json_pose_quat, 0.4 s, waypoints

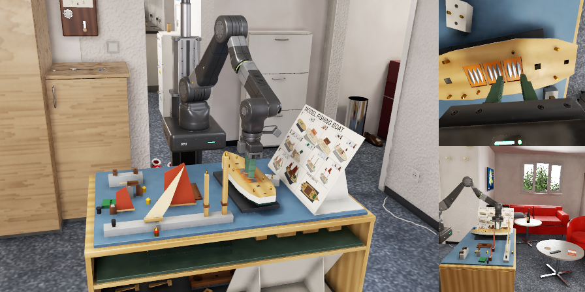R 660 75 120, -1 0 -100, 100 -2 -1, 32. Base. Camera 1912 -375 713, -90 24 -35, 25 97 3
{"arm": {"position": [0.660, 0.075, 0.120], "rotation": [0.004, -0.714, -0.700, 0.004], "gripper": 0.032}, "base": [0.000, 0.000, 0.000]}

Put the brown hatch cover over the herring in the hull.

{"arm": {"position": [0.624, -0.004, 0.125], "rotation": [0.003, -0.888, -0.459, 0.001]}}
